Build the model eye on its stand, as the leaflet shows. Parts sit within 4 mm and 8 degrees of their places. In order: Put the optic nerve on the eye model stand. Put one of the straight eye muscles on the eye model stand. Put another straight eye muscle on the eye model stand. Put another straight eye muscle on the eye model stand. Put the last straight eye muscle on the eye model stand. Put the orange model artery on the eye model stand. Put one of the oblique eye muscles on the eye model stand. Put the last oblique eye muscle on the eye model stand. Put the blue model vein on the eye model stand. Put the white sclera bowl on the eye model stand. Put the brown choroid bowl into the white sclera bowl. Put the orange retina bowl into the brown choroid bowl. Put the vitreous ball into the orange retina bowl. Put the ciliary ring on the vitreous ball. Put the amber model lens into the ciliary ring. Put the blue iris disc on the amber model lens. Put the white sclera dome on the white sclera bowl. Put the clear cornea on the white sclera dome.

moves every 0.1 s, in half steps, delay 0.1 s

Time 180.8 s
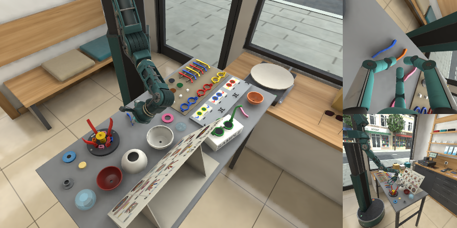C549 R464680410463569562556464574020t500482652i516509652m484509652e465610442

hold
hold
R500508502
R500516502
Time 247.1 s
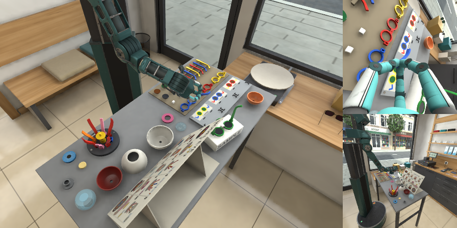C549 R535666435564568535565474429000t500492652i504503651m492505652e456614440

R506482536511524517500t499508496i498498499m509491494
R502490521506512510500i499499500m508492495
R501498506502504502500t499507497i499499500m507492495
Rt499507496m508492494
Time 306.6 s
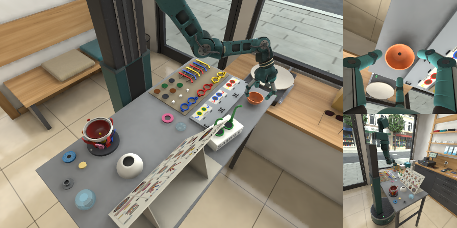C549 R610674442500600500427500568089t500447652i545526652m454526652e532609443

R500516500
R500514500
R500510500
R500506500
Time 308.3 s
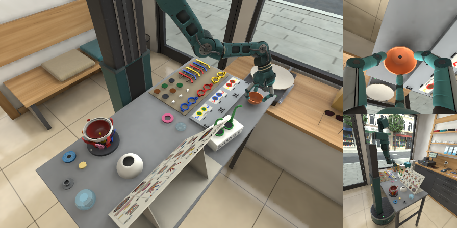C549 R610678442500600500427500568068t500459652i537522652m463521652e533608443

Rt500498500m504498500
Rm504498500
Ri501500500m504498500
Rm504498500
Rm504498500
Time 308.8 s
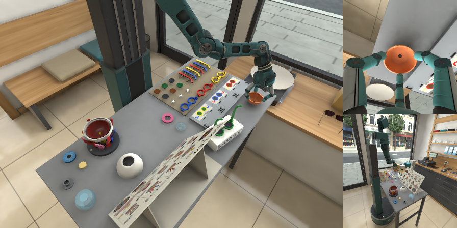C549 R610678443500600500427500568066t500457652i538522652m468518652e533608443

Rm504498500
Rm504498500
Rm504498500
Rm504498500
Rt500503500i496498500m503498499
Rt500506499i492495499m507496498
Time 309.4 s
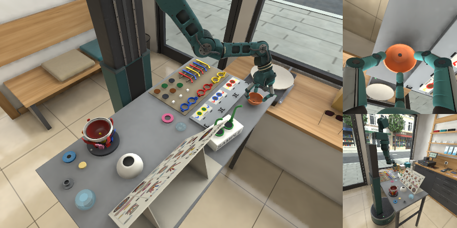C549 R610678443500600500427500568064t500457652i538522652m470517652e533608443

Rt500509498i488493497m511494496
hold
hold
hold
R500496500
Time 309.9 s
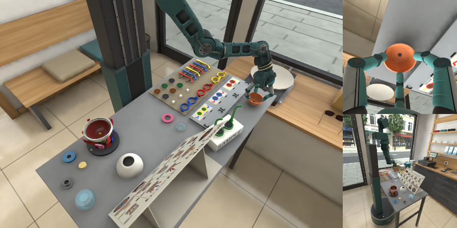C549 R610678443500600500427500568061t500460652i537521652m471517652e533608443

R500488500
R502476499
R500466500
R500460500
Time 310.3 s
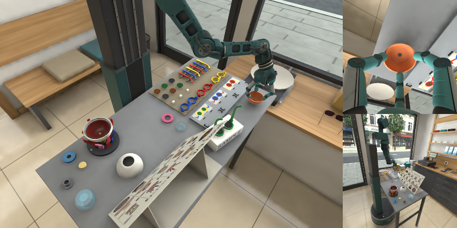C549 R610673442500600500427500568061t500460652i537521652m471517652e532609443

R500462500
R500476500
hold
hold
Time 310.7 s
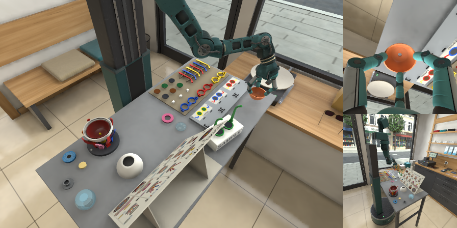C549 R610669443500600500427500568061t500460652i537521652m471517652e532609443

hold
R500486500
R496474498500502500500
R475468489501508502500
R451470480503518505500
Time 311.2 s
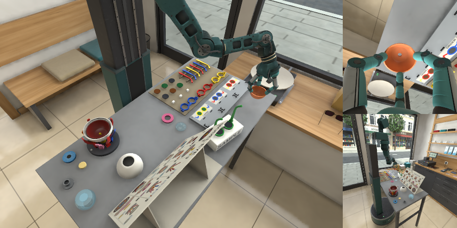C549 R608664442500600500428500570061t500460652i537521652m471517652e530610443

R427476471504526507500
R414480467502530508500
R408482466502530508500
R408482466504530507500
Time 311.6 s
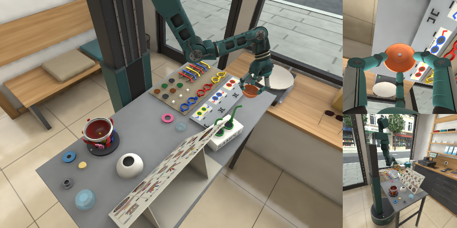C549 R590659435496600503444495583061t500460652i537521652m471517652e519616439

R407482464503532505500
R409482463501532506500
R408484461502530503500
R409486458502528503500
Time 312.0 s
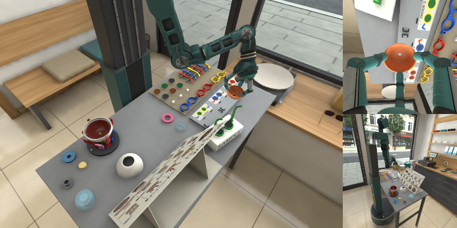C549 R571655427495600507465492593061t500460652i537521652m471517652e506621436

R409490456501528502500
R411492455502530499500
R410492453502530499500
R412492452502528499500
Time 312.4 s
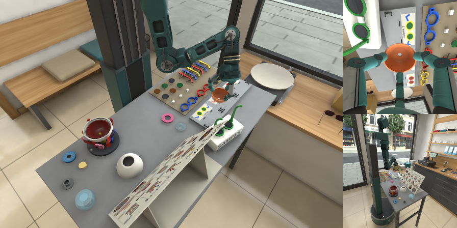C549 R551653418498600510486490598061t500460652i537521652m471517652e491623434

R412492452499528498500
R413492451499528498500
R415490450501530502500
R415488450500532504500
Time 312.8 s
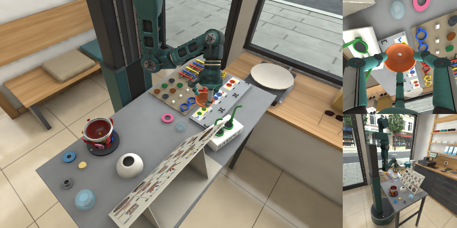C549 R535651408501599511504489599061t500460652i537521652m471517652e478623437

R415490450500534507500
R417490449500534507500
R415490450500536507500
R412490452501538509500
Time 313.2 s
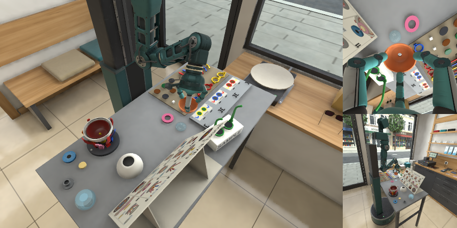C549 R514649397500599511533489594061t500460652i537521652m471517652e476622443

R409492456499540510500
R408492461496540509500
R406492467492540510500
R404492470492542510500
